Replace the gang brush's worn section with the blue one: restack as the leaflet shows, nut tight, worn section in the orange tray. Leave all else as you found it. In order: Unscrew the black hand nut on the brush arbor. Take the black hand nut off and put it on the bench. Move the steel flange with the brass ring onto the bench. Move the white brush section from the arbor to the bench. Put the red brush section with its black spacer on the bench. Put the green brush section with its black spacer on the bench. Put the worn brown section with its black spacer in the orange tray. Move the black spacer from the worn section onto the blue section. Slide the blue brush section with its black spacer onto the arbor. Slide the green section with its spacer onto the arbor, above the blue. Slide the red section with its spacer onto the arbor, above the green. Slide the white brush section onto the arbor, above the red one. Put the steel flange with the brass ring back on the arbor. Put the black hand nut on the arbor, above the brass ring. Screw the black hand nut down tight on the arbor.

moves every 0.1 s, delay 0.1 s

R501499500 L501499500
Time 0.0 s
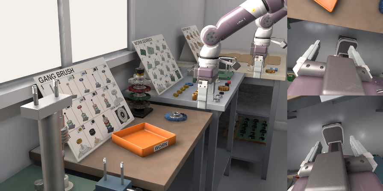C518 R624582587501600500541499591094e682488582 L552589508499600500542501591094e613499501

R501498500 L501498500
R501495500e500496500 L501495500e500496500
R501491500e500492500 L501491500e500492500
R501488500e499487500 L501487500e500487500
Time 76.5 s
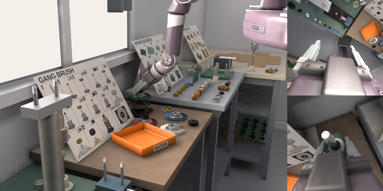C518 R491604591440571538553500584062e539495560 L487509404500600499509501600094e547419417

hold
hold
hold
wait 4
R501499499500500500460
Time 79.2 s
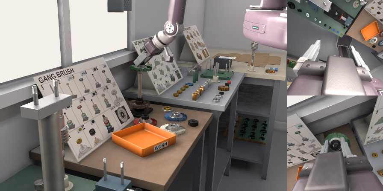C518 R494568590441571538554500584037e544460558 L487509404500600499509501600094e547419417

R538493497501505500500
R549501497500506500500
R552509497500507500500
R549514497500507500500
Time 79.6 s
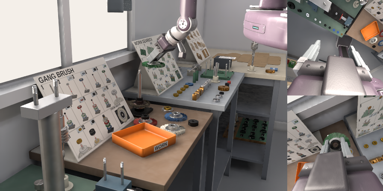C518 R512568589444571543561500580037e549458561 L487509404500600499509501600094e547419417

R541516497500507500500e506518512
R533516497500506500500e504519511
R528517497501505500500e502520510
R524517498501504500500e503521509
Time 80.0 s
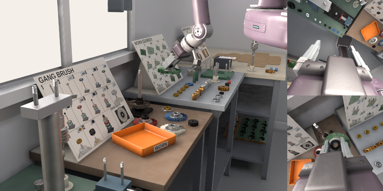C518 R526575588447570547567500574037e552466566 L487509404500600499509501600094e547419417

R521516498500504500500e504519507 Le501501500
R519516498500504500500
R517515498500503500500
R517516498500503500500
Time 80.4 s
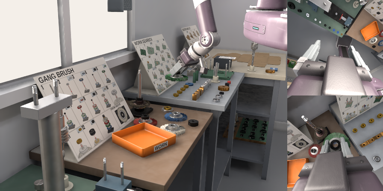C518 R534583588450570550571500571037e554474569 L487509404500600499509501600094e547419417

R515516499500503500500
R515516499500503500500
R515515498500503500500
R515515498500503500500
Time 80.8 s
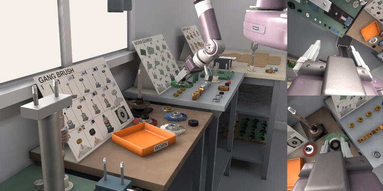C518 R540590587452570552574500567037e556483571 L487509405500600499509501600094e547419417

R515516498500504500500
R515515498500504500500
R515515498500503500500
R515516498500503500500
